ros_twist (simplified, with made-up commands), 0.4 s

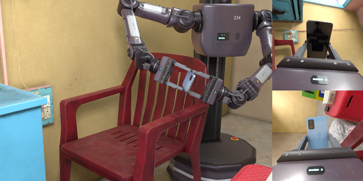R 446 -334 776, 60 74 -30, -2 -36 -93, 74. L 450 -309 766, -20 -91 37, 3 37 93, 75. Camera 1723 -757 1056, -96 16 -24, 17 99 0

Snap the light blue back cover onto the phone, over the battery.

right_twist: {linear: {x: -0.001, y: -0.006, z: 0.003}, angular: {x: 0.00, y: 0.00, z: 0.00}}
right_gripper: {position: 0.066}
left_twist: {linear: {x: 0.002, y: 0.003, z: -0.001}, angular: {x: 0.00, y: 0.00, z: 0.00}}
left_gripper: {position: 0.065}
